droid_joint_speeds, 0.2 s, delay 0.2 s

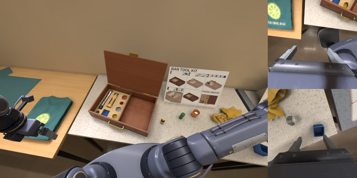R joints 86 47 -27 48 25 70 -63, -4 -792 107, 0 1 -100, -69 -72 -1, 76. L joints 7 -15 -5 119 -22 73 -25, 271 328 302, 0 0 -100, -34 -94 0, 110. Torso joints 576. Base. Head -14 50. Camera 45 -21 765, 62 -15 -77, -24 -97 0

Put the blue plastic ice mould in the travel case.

[0.06, 0.08, 0.01, -0.19, 0.01, 0.09, 0.02, 0.31, 0.00, 0.00, 0.00, 0.00, 0.00, 0.00, 0.00, 0.00, 0.000, 0.000, 0.000, 0.00, 0.00, 0.00]
